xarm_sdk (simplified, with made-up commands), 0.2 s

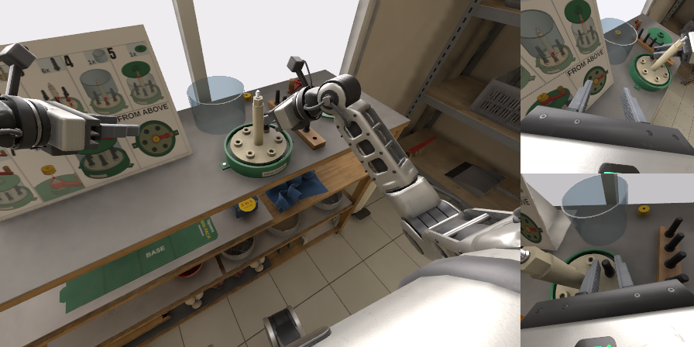R 549 -229 79, 71 37 -60, 47 -88 0, 26. L 532 83 156, 52 -63 -57, -77 -64 0, 52. Base. Head -23 49. Camera 112 -30 415, 60 -25 -76, -39 -92 0
right.set_servo_cartesian([548.7, -228.6, 78.7, 179.6, -53.4, 28.3])
right.set_gripper_position(201)
left.set_servo_cartesian([532.3, 83.2, 156.0, 179.6, -55.0, -49.9])
left.set_gripper_position(400)
base.move(0.0, 0.0, 0.0)
head.move(-22.7, 49.2)

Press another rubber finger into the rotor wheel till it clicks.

right.set_servo_cartesian([543.1, -231.6, 89.7, 179.6, -53.4, 28.4])
left.set_servo_cartesian([532.5, 82.9, 155.5, 179.6, -55.0, -49.9])
base.move(-0.2, 0.0, 0.0)
